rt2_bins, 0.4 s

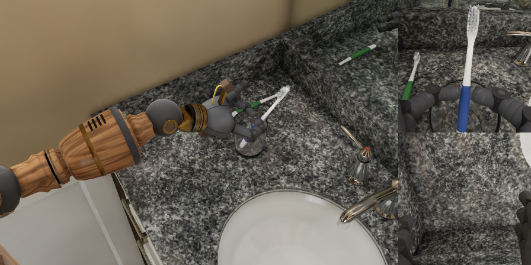R 699 -236 202, 0 0 -100, 0 100 0, 126, tips 0 -75 145, 23 74 147, 0 74 147, -23 74 147. L 652 392 99, 90 -13 -41, -15 -99 0, 12, tips 0 18 129, 23 -92 138, 0 -12 130, -23 -92 138. Camera 250 -154 879, 27 57 -77, 87 -48 -6

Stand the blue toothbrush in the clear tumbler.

0 128 125 128 128 128 127 0 128 128 128 128 128 128 128 128 128 128 128 128 114 123 141 129 136 127 130 128 148 137 128 121 122 128 105 138 128 121 122
